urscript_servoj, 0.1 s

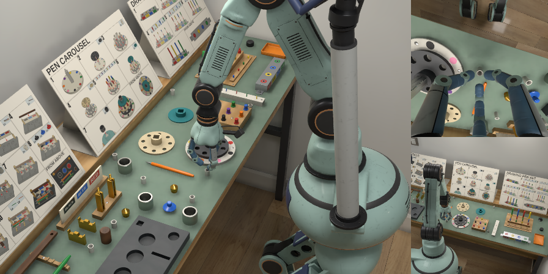R joints -1 15 138 -1 18 -64, 297 5 50, 0 0 -100, 40 92 0, 22, tips 0 -19 147, 16 9 146, -16 9 146. Torso joints 248. Base. Camera -34 1311 1187, 20 -77 -61, -97 -25 0
servoj([-0.0173, 0.2573, 2.4120, -0.0213, 0.3112, -1.1238])
rq_move(216)
set_thumb([0.000, -0.019, 0.147])
set_index([0.016, 0.009, 0.146])
set_middle([-0.016, 0.009, 0.146])
set_torso([0.248])
set_base([0.000, 0.000, 0.0000])

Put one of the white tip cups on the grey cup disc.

servoj([-0.0212, 0.2804, 2.4084, -0.0249, 0.2922, -1.1169])
set_thumb([0.000, -0.019, 0.146])
set_index([0.017, 0.009, 0.147])
set_middle([-0.017, 0.010, 0.146])
